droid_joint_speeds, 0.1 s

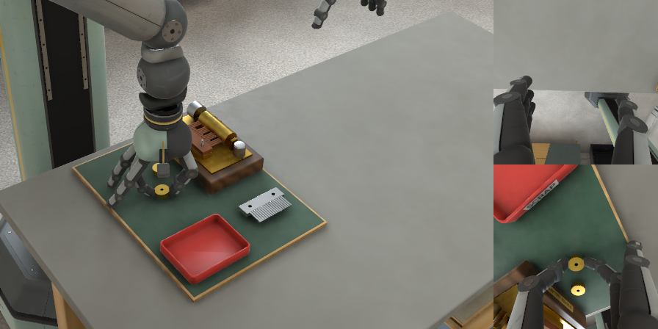R joints 105 16 -126 103 -56 7 -68, 486 -75 26, -1 0 -100, -45 -89 0, 19, tips 0 -19 145, 23 84 143, 0 18 146, -23 83 143. L joints -11 115 8 128 -72 17 -135, 375 416 178, 0 0 -100, 0 -100 0, 126, tips 0 76 145, 23 -74 147, 0 -74 147, -23 -74 147. Torso joints 685. Base. Camera 1219 -528 830, -57 50 -65, 59 80 8

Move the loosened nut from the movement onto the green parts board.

[-0.01, -0.01, 0.02, -0.02, -0.03, 0.01, 0.09, 0.85, 0.000, -0.021, 0.001, 0.000, 0.000, 0.000, 0.000, 0.021, 0.000, 0.000, 0.000, 0.000, 0.00, 0.00, 0.00, 0.00, 0.00, 0.00, 0.00, 0.00, 0.000, 0.000, 0.000, 0.000, 0.000, 0.000, 0.000, 0.000, 0.000, 0.000, 0.000, 0.000, 0.000, 0.000, 0.000, 0.00]
